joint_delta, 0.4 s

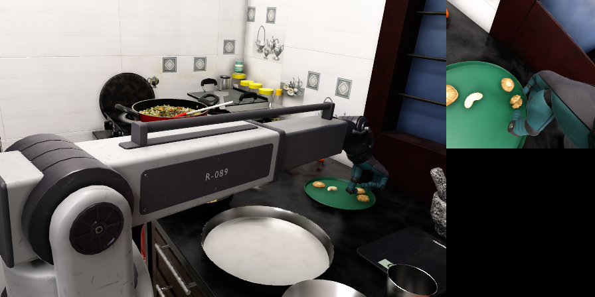R joints -14 86 227 -14 -54 24, 837 170 859, -5 0 -100, 99 -10 -5, 21, tips 17 20 105, 17 76 105, 6 36 87, -9 31 78, -18 32 70. Torso joints 614. Base. Camera 18 -405 1319, 48 80 -35, 86 -50 5

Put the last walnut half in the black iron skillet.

R506498505511512480499t500500500i500500500m499500500r500500499l500500500 B500500500
